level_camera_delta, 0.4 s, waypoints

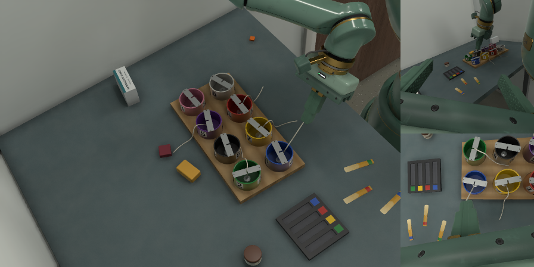R 132 905 638, -35 88 -32, -67 1 74, 0. L 517 812 585, -100 7 1, 4 43 90, 110. Camera 1043, -8 83 56, 99 10 0

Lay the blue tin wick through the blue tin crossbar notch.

R445490483500494500500 L500500500
